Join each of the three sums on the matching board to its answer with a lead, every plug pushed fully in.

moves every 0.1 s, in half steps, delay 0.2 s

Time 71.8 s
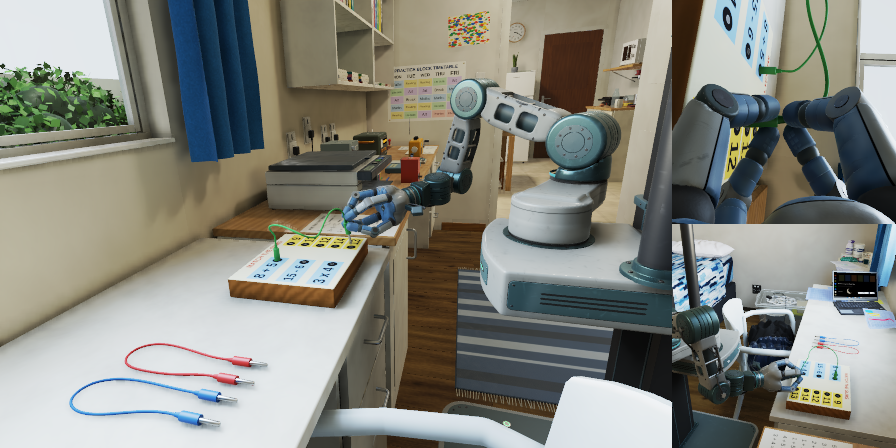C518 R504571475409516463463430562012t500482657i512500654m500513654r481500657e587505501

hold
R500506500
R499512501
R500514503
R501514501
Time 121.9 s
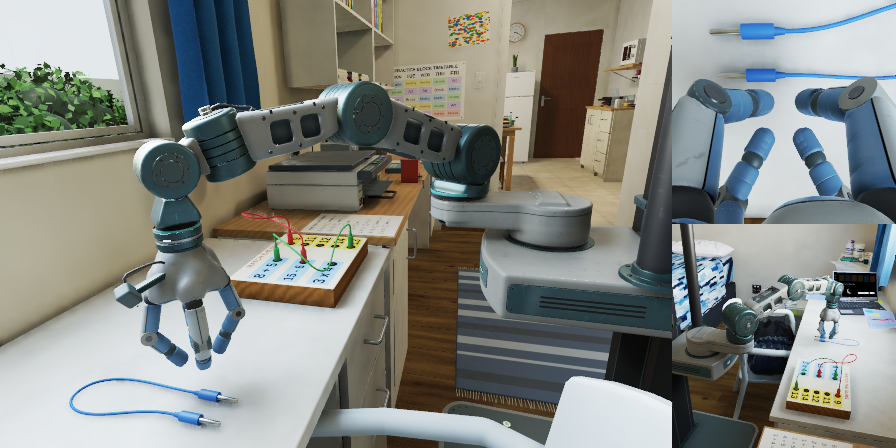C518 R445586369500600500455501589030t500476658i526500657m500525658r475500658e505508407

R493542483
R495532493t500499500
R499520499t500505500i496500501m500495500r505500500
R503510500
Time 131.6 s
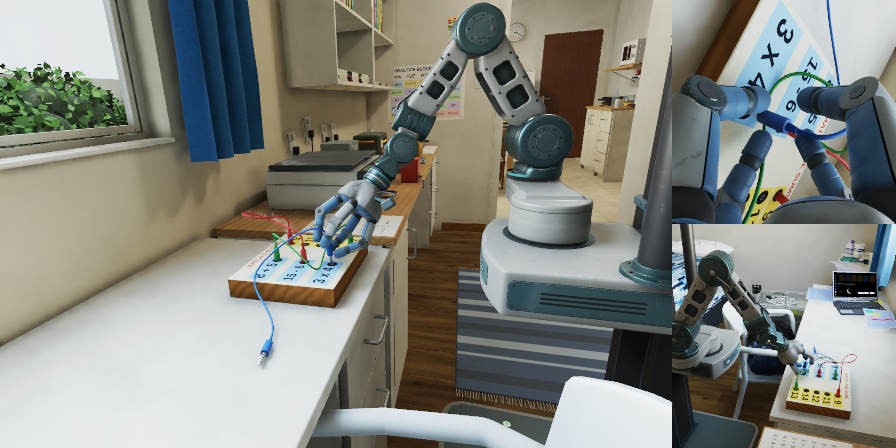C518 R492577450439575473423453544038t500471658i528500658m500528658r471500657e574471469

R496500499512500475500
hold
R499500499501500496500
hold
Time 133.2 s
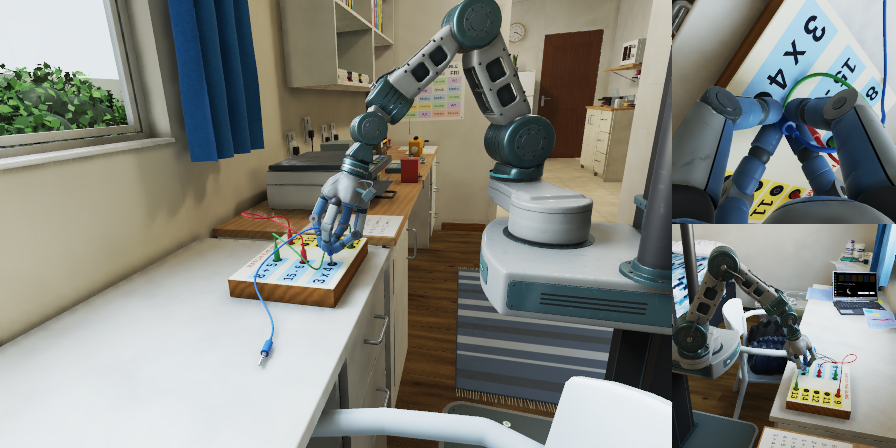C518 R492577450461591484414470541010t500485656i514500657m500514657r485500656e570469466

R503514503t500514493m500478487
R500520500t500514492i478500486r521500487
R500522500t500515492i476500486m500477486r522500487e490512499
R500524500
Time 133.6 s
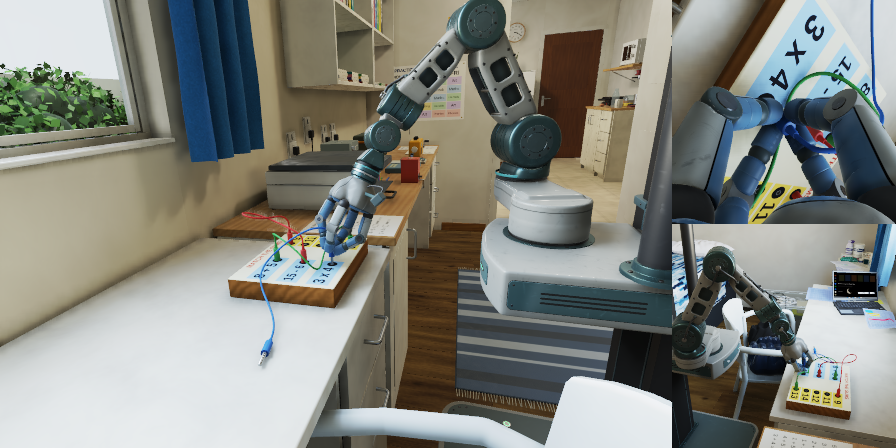C518 R493579451454587481416465542010t500485656i514500657m500514657r485500656e572469467

R501526501
R500528500
R500526500
R500518500
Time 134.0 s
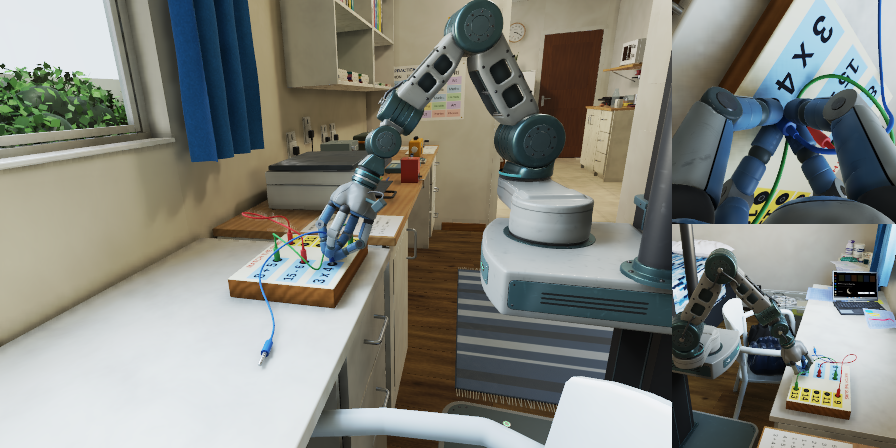C518 R493582451453586481417465542009t500486656i514500657m500514657r486500656e571471467

hold
hold
R500510500t500507496i487500493m500487493r511500494
R500506500t500501500i499500500m500499500r499500500
R500504500t500498500i502500500m500502500r498500500
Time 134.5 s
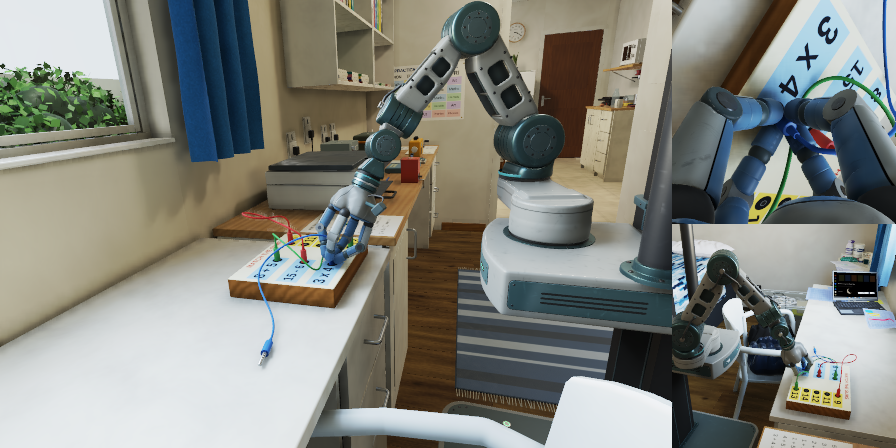C518 R493583451453586481417464542010t500486656i514500657m500514657r485500656e569472467

R501500501t500496500i504500500m500504500r496500500
R507488504499504499500t500489500i513500499m500511499r490500500
R517470508497508497500t500487501i514500500m500513500r487500501
R532442513494516492500t500492501i509500500m500509500r491500501
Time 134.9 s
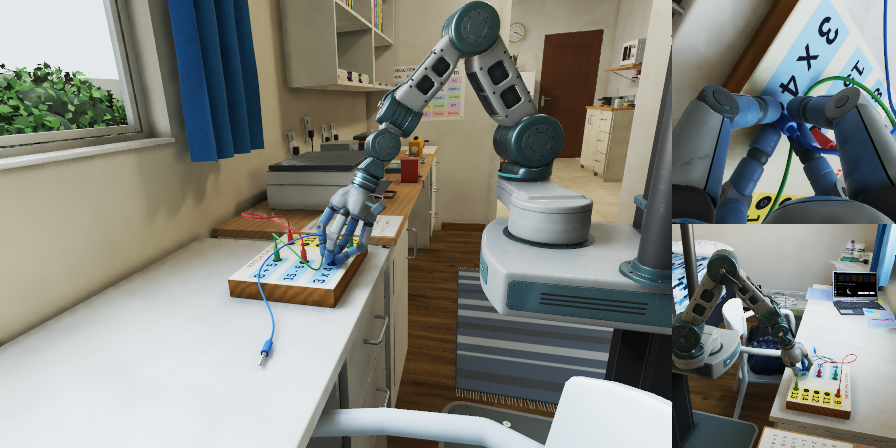C518 R494583451454587481416465542017t500482656i517500658m500518657r482500656e570472467

R539422514492522488500r496500501
R534410507489530485500
R524406492486538482500
R498412466485548478500
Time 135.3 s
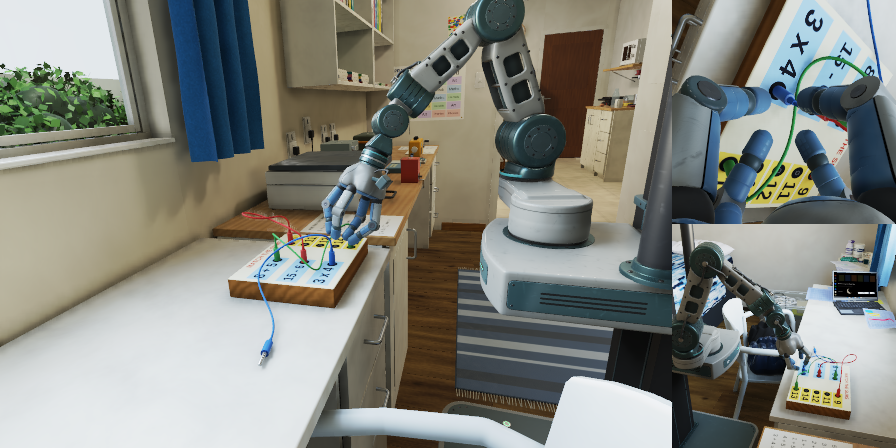C518 R500570453457589483421472555037t500472657i528500657m500528657r472500657e581466467

R474424442483556474500
R458452424484562472500
R452482413487566475500
R448508405489564476500
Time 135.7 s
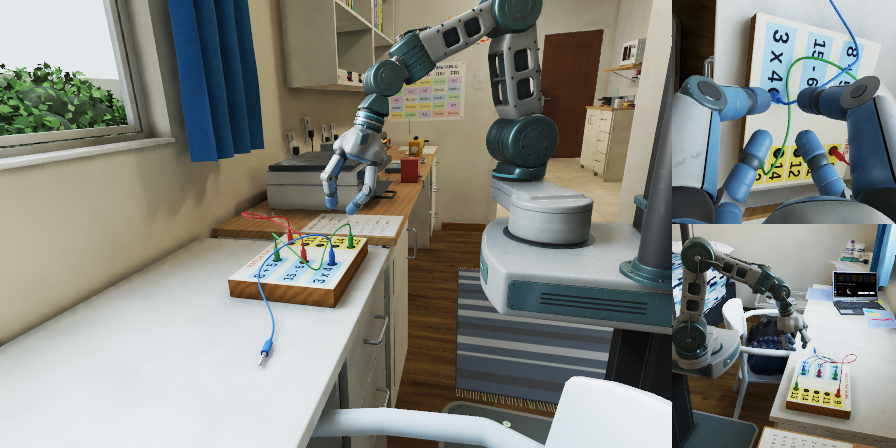C518 R498552443468594487449494586038t500472657i528500657m500528657r471500658e585463465

R447526404490562478500e397526450
R449536408492562479500e398534443
R452540410493564481500
R450544412495564482500
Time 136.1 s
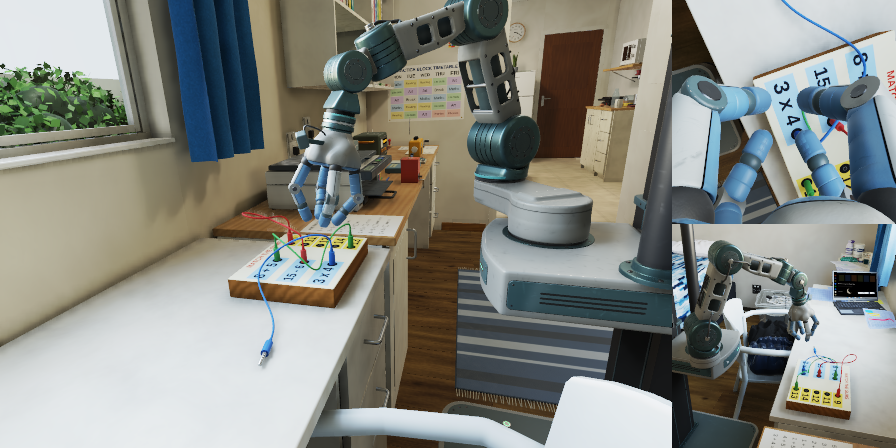C518 R489555425479597493489505599038t500472657i528500657m500528657r471500658e568466458

R450552415496564483500
R456558420498564485500
R459562426501562484500
R466566439501552487500
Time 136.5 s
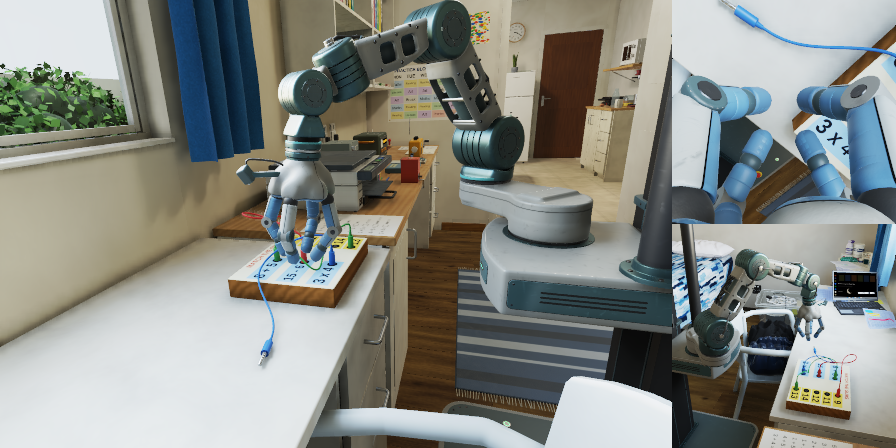C518 R479565407491600498537506593038t500472657i528500657m500528657r471500658e547475444

R474566455500538492500
R486554477498522496500
R495540493499508499500
R500522500
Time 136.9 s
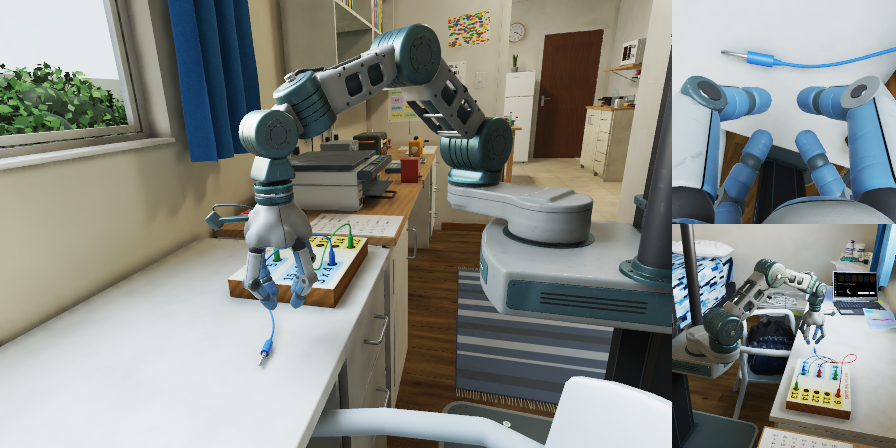C518 R473579395500600500567500575038t500472657i528500657m500528657r471500658e530486432

hold
R501500501
hold
hold
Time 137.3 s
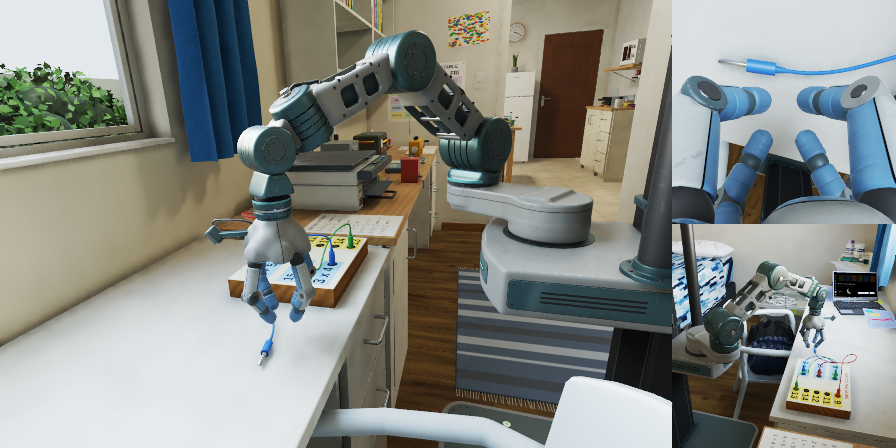C518 R472583394500600500568500573038t500472657i528500657m500528657r471500658e528488430

hold
R494506500t500504500i495500500m500496500r505500500
R487516499
R474530498t500504500m500496500e477528493
R466538499t500502499i496500498m500497499r504500498e473534491
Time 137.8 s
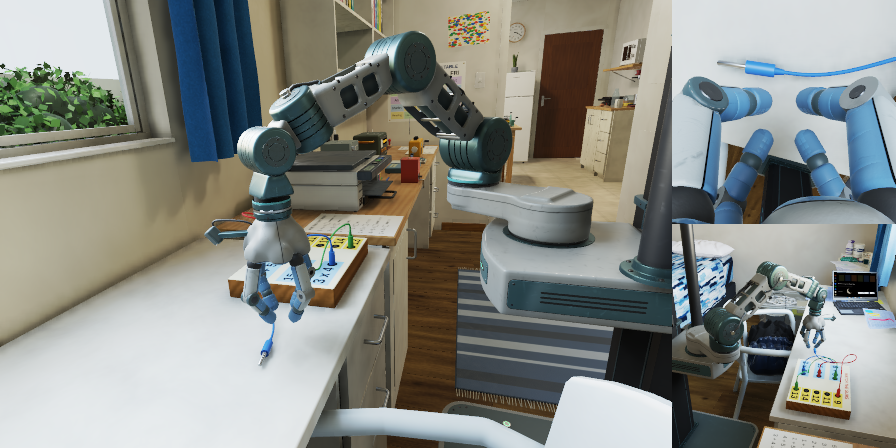C518 R472584395500600500568500574034t500474657i526500657m500527657r474500658e527488430

R470544503t500504498i493500497m500494497r507500497e474534493
R482542500t500501499i498500499m500498499r502500499
R492530500t500503500i495500499m500495499r505500499
R497520500t500501502i500500502m500500502r501500502
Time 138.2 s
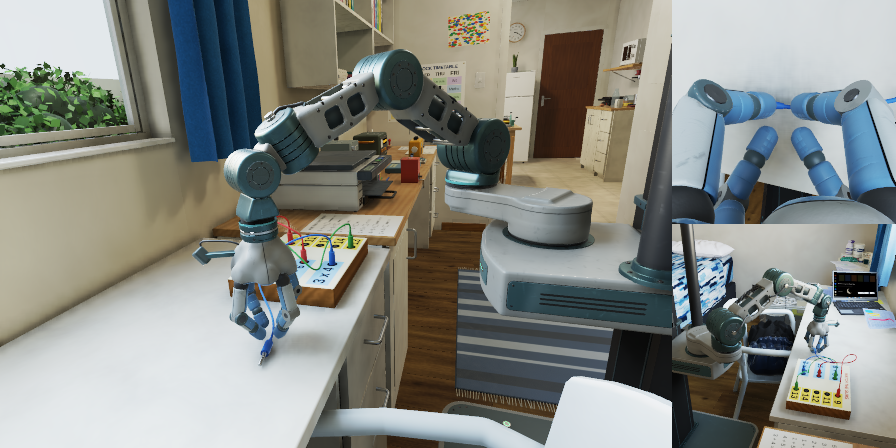C518 R466593394501600500568500574024t500478656i520500656m500522656r480500656e522495428

R499510499t500502502i499500502m500499502
Rt500497501i499500502m500499502r496500502
R501504499i497500501m500497501
R501506499t500503499i498500499m500498499r503500499
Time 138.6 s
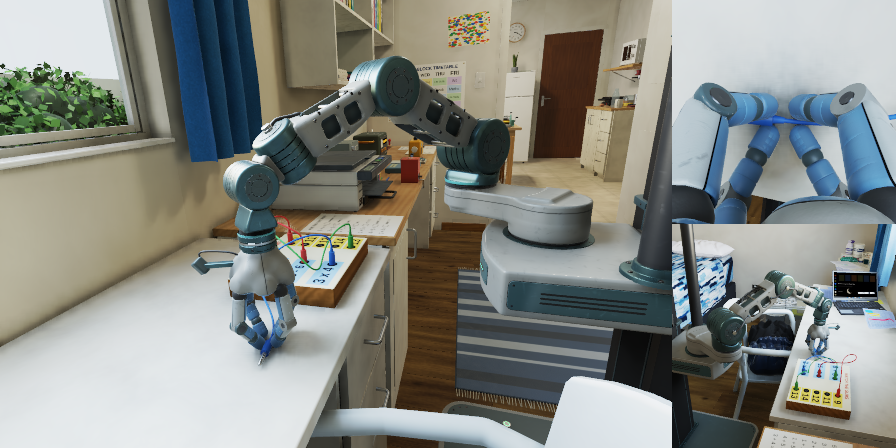C518 R465596394500600500568500574022t500479658i519500657m500520657r480500658e520498427

Rt500507498i494500497m500495497r509500497
Rt500507498i495500497
R500504503
Rm500498499
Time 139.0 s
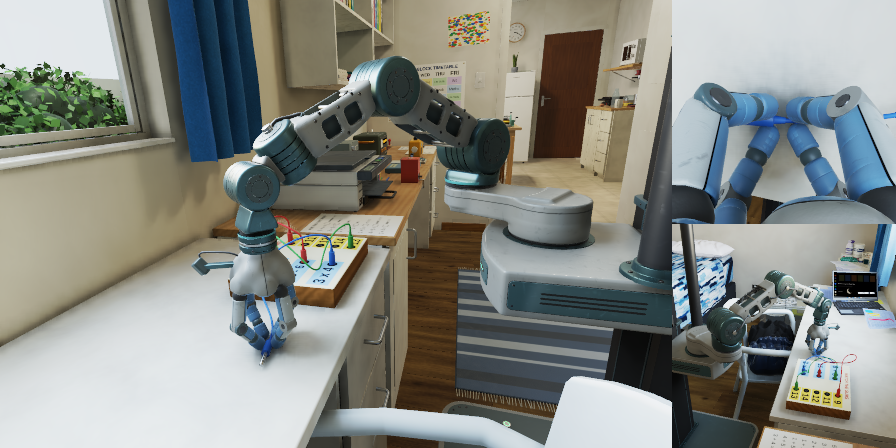C518 R465596394500600500568500574018t500480657i515500656m500517656r481500657e520498427

hold
hold
R501496501
R501488501
R501474501
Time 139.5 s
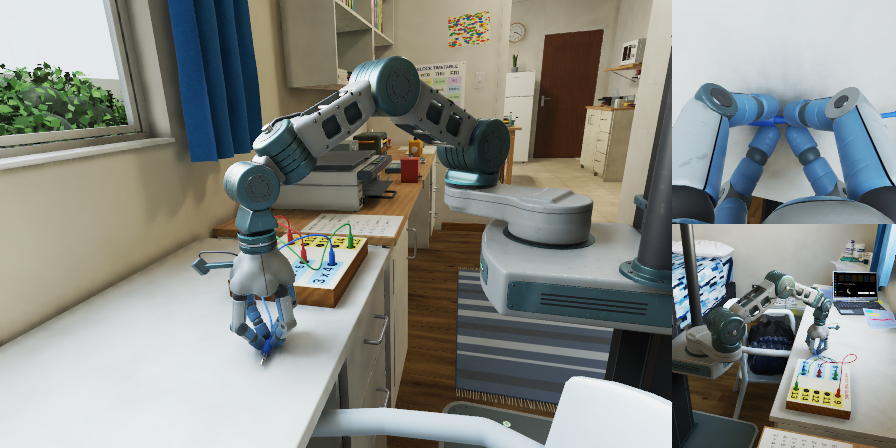C518 R465596394500600499568501574016t500480657i513500655m500515655r481500657e520498427

R501466501
R500470500
R500480500
hold
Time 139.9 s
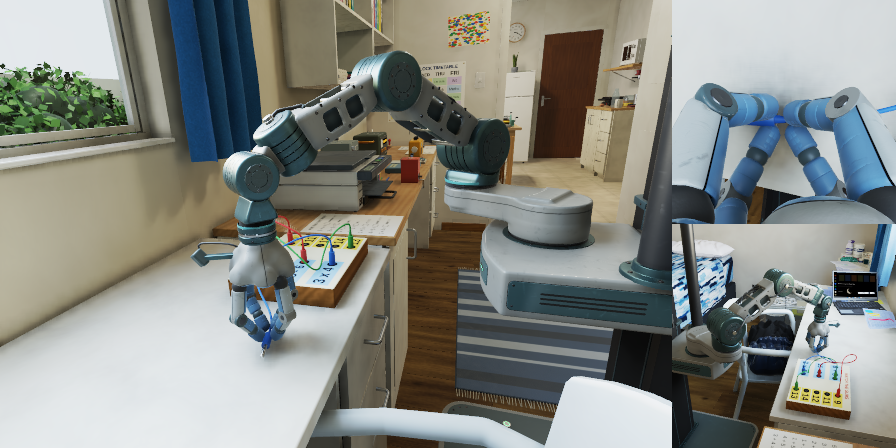C518 R465591394500600499568501574015t500480657i513500655m500515655r481500657e522495428

hold
R500500500
hold
R500498500t500506498m500498500r507500497
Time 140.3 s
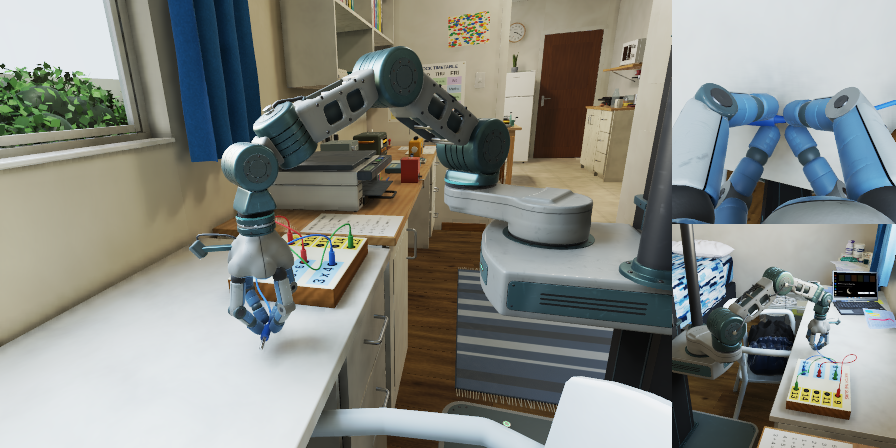C518 R465589394500600500568500574015t500480657i513500655m500515655r481500657e522494428

R500492500499496501500i498500499m500498499r508500496
R500484503497492506500m500498499
R503470508495484512500t500506497i498500499m500498499
R504460517492476515500
R506454527492470517500
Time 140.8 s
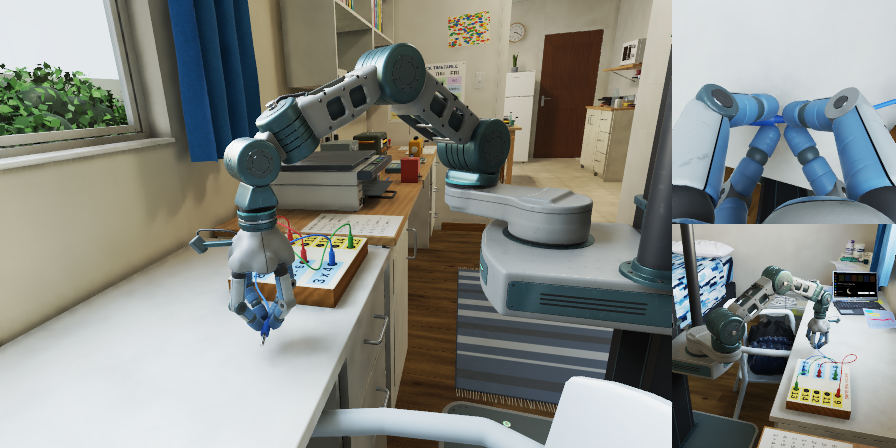C518 R465587395497600498564503576014t500481658i512500654m500513654r482500657e523493429

R506454532495468520500
R507452536497468521500
R507452536494468522500
R507452536494468522500
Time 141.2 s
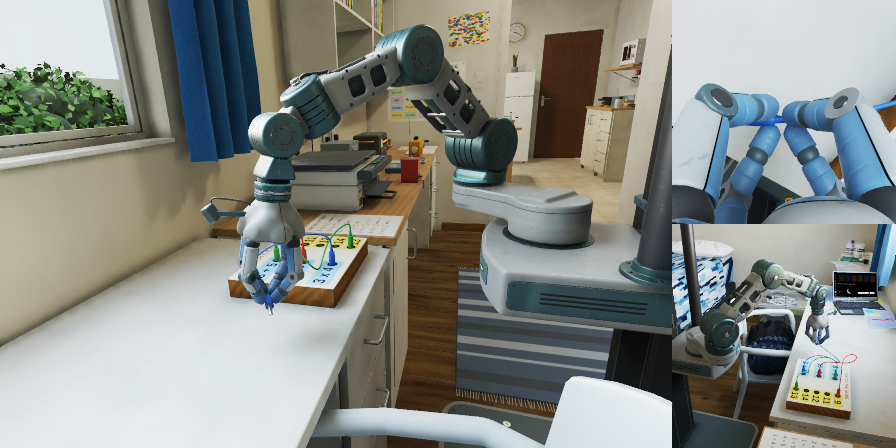C518 R466575401483598491541516590014t500481657i512500654m500513654r482500657e536483439

R507454536495468520500
R507454536495468520500
R506454538494468522500
R508454539495468523500
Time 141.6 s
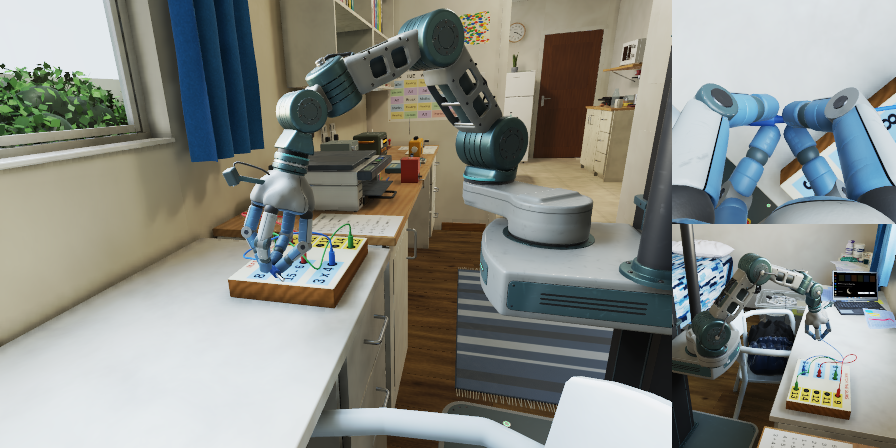C518 R467565409471594481515524596014t500481657i512500654m500513654r482500657e547477449

R508456539495468523500
R506460541495468523500
R508466545498470523500
R509472546500470524500
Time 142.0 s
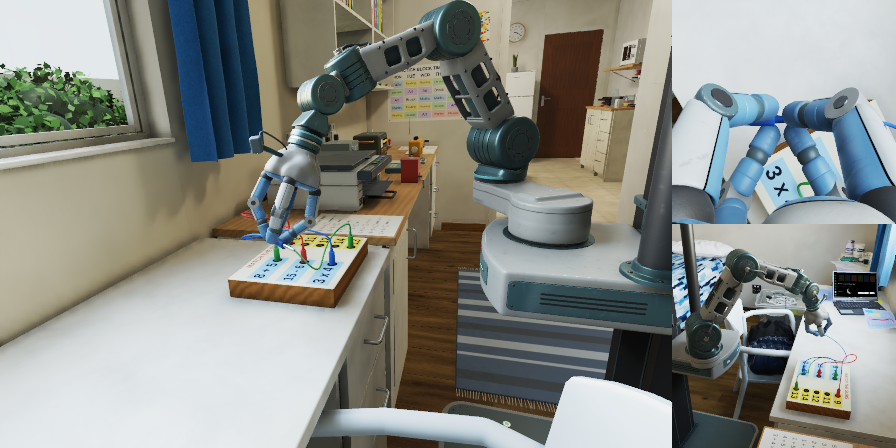C518 R468557416462588471491528596014t500481657i512500654m500513654r482500657e555473456

R511476548498470526500e540502533
R511482550500472527500
R513486555501474528500
R513494555501474528500
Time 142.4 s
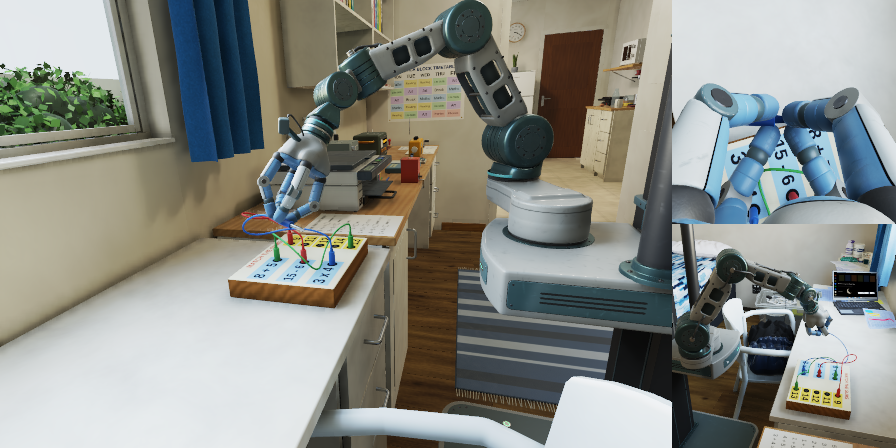C518 R470550426453579461465524591013t500481657i512500654m500513654r482500657e564472463

R514498559503476530500
R514500559504476531500
R513500557504476531500
R514502559506478532500
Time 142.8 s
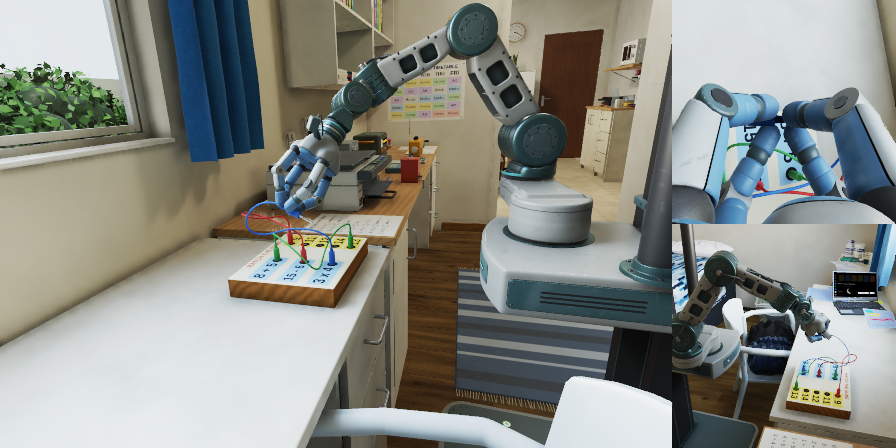C518 R473549438445569453445511583013t500481657i512500654m500513654r482500657e570472470

R516500560506480532500
R517500559506480532500
R514502559507482534500
R514502559509482535500
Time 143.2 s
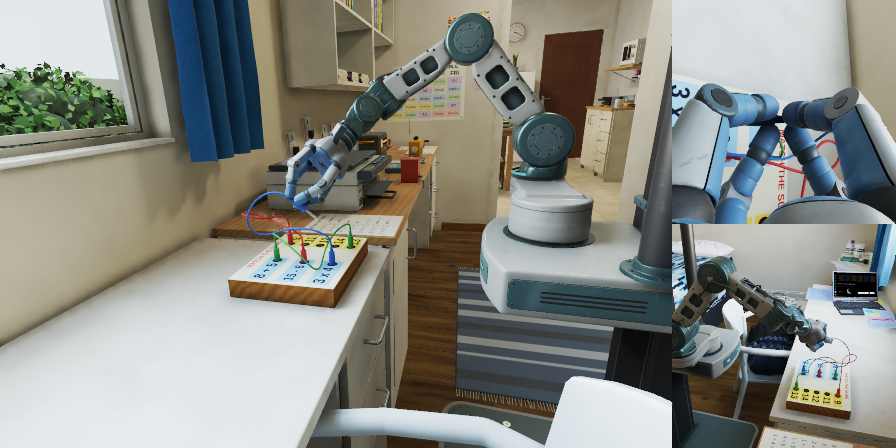C518 R476548452437555446430490571013t500481657i511500654m500513654r482500657e574476480

R516502557509484535500
R516502557509484535500e505544548
R514502559507484536500e504554552
R516506557507486536500
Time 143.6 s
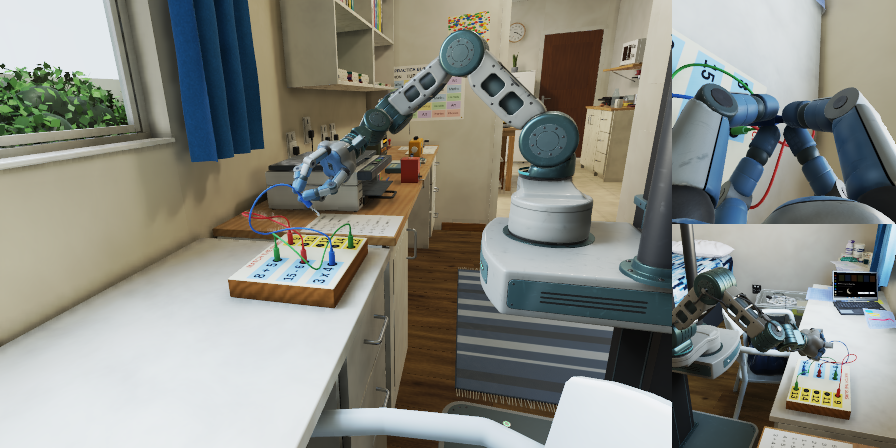C518 R479548462432543441428470562013t500481657i511500654m500513654r482500657e574481487

R514514556509486535500
R514530550510488536500
R512546546509490535500
R509556538507492531500
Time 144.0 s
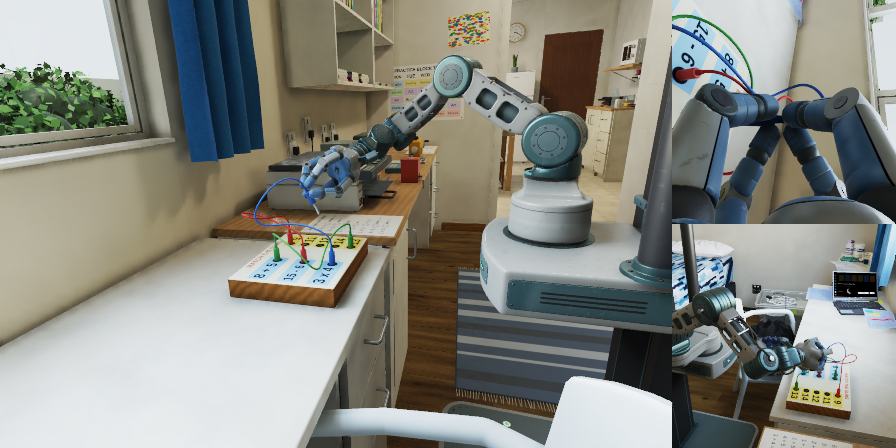C518 R482551476428527436434444550013t500481657i511500654m500513654r482500657e574496501

R506562527507494525500
R505560515504498514500
R505554507502500507500
R501546501500500503500
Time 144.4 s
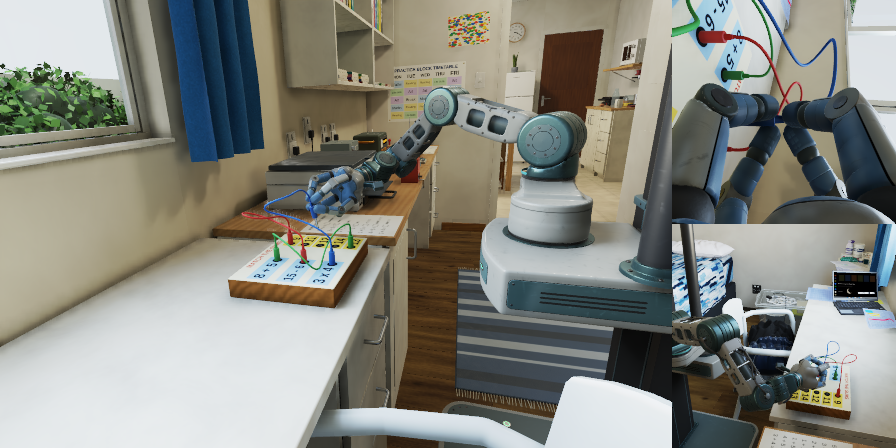C518 R483562482427517434443431545013t500481657i511500654m500513654r482500657e572509509

R500536500
R500518500
R500504500
hold
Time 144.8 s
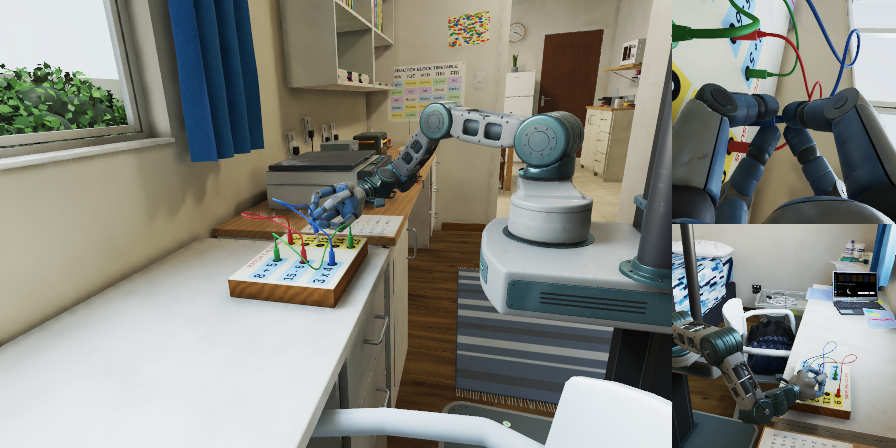C518 R484571483427516433444430545013t500481657i511500654m500513654r482500657e570518512

R500500500
hold
hold
R503502497503500503500
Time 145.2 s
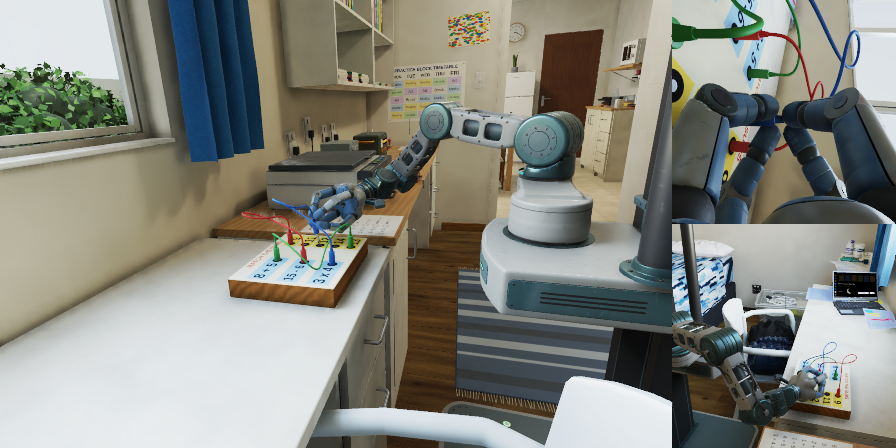C518 R484571483427516434444430545013t500481657i511500654m500513654r482500657e570518512

R506504497506500505500
R506508497506500505500
R504512498
R503512500501500501500
R501510501
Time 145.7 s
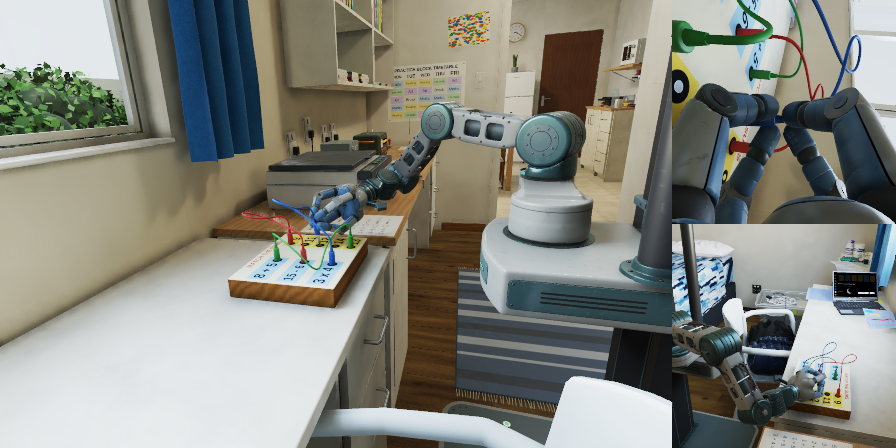C518 R485572482427516434446427543013t500481657i511500654m500513654r482500657e571518511

R501506501
R500502500
Rt500502499i503500501m500503501r504500498
R499502499t500496500i511500503m500510503r496500500
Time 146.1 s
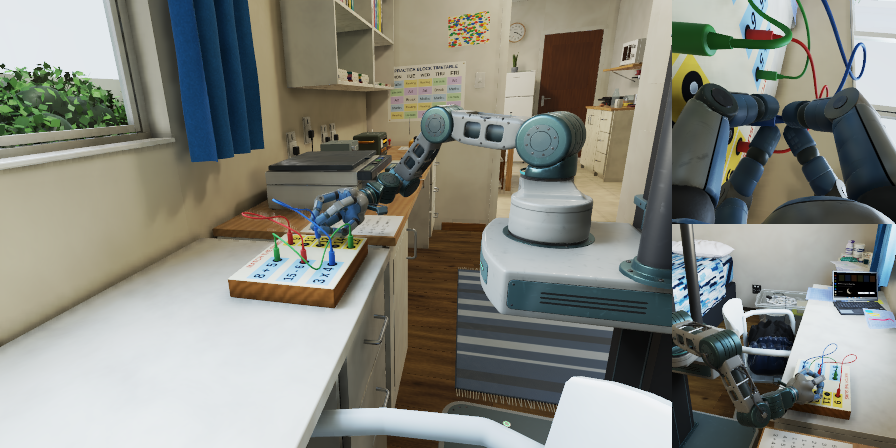C518 R485574482426516434447427542013t500481657i511500654m500513654r482500657e571520512

Rt500492500i516500503m500515503r490500500
R499502499501500499500t500491500i514500502r490500500
R499500499505500494500i508500501r492500501e507490490
R499500499509500487500t500498500r497500500
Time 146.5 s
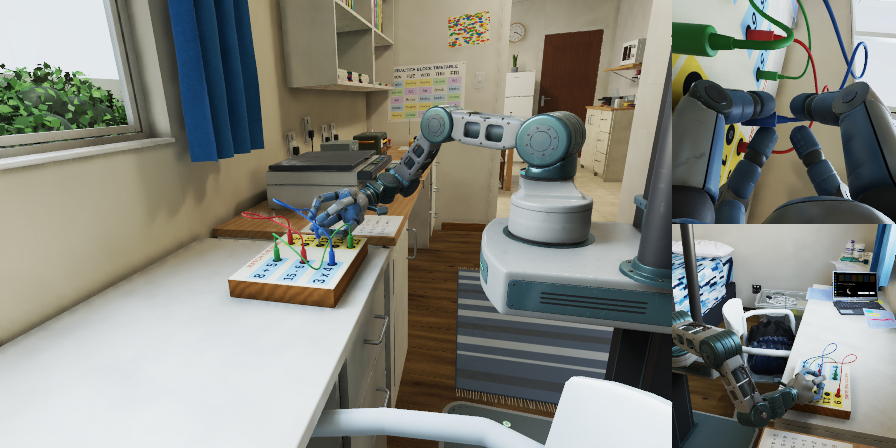C518 R485574482426516434446427542033t500473657i525500657m500525657r474500657e571520511

R499498499520500475500r499500500
R497500497529500465500
R497498497536500457500
R497500497539502451500
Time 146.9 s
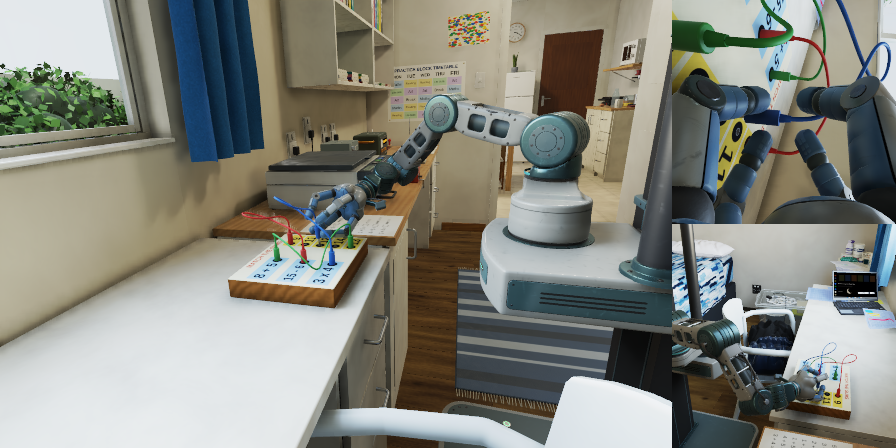C518 R485575482431537438434432532038t500471657i528500657m500528657r471500657e572508506

R494500495541502448500
R493502493541502448500
R493502496539502454500
R493502496535502459500
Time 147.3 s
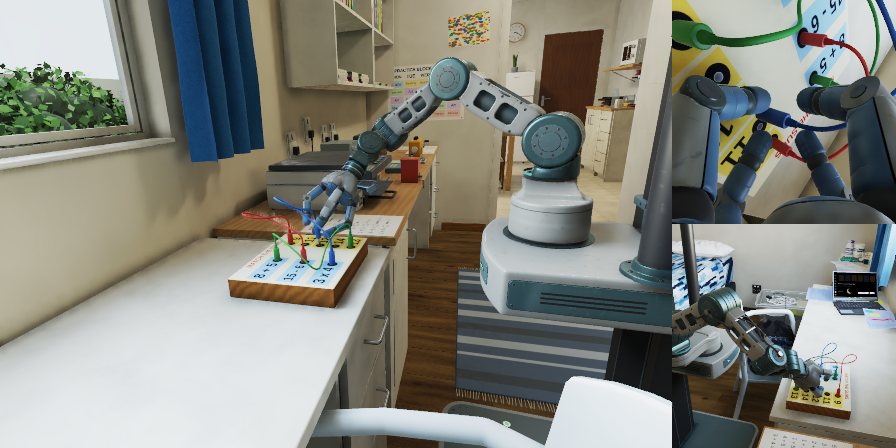C518 R484576481451574455414452516038t500471657i528500657m500528657r471500657e570490493

R494500495525502469500
R496500496517500481500
R499502499509500490500
hold
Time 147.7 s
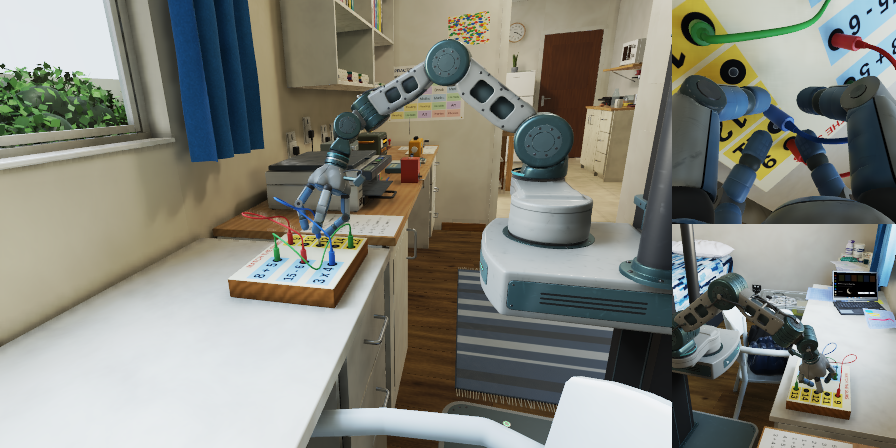C518 R484577481468590470405469510038t500471657i528500657m500528657r471500657e565485486

hold
hold
R501498499501500501500t500505500i494500500m500494500r505500500
R503498500504500501500t500511500i488500500m500488500r511500500e512502492
R503500500504500501500t500511500i488500500m500488500r511500500
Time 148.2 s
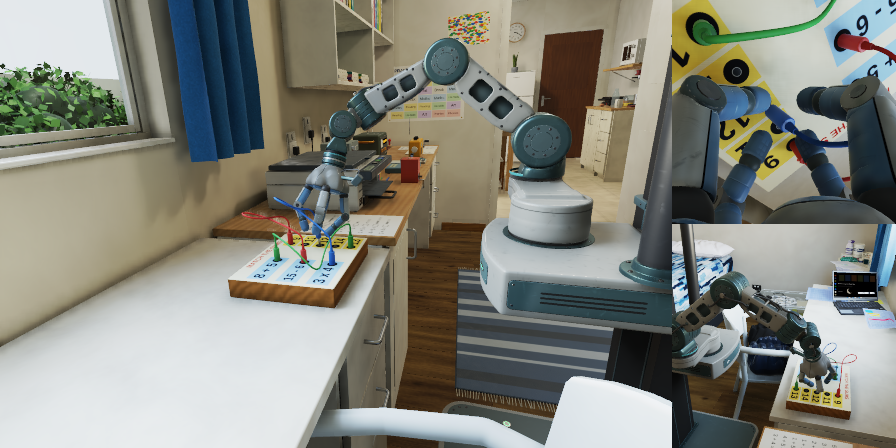C518 R484577481470592473404472509038t500472657i528500657m500528657r471500657e564484484

Rt500510500i495500500m500495500r511500500
Rt500505500i495500500m500495500r505500500
R500502500t500500499i498500500m500498500
Rt500505497i490500495m500489495r508500496
